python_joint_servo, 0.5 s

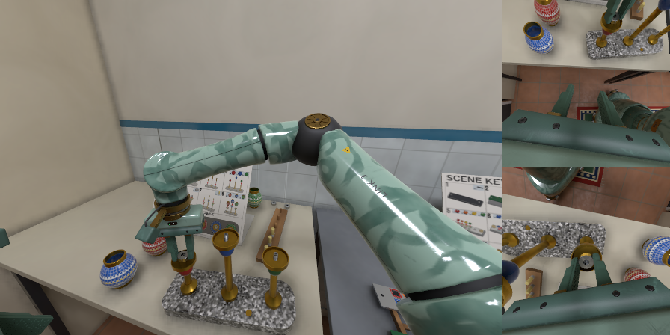R joints 134 20 -120 90 145 -88 112, 548 -103 147, 0 0 -100, 47 88 -1, 26. L joints 88 43 -55 123 119 -105 -134, 483 97 180, 23 -45 -86, -89 -46 0, 45. Torso joints 207. Base. Head -36 20. Camera 202 -55 481, 76 -55 -34, -59 -81 0
right.servo_j([2.347, 0.353, -2.092, 1.570, 2.533, -1.538, 1.957])
right.gripper.move(0.026)
left.servo_j([1.542, 0.746, -0.966, 2.145, 2.069, -1.827, -2.337])
left.gripper.move(0.045)
torso.move(0.207)
base.move(0.000, 0.000, 0.000)
head.move(-0.628, 0.350)

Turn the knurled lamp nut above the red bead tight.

right.servo_j([2.445, 0.288, -2.246, 1.569, 2.619, -1.406, 2.843])
right.gripper.move(0.000)
left.servo_j([1.543, 0.746, -0.966, 2.144, 2.070, -1.828, -2.337])
head.move(-0.626, 0.351)
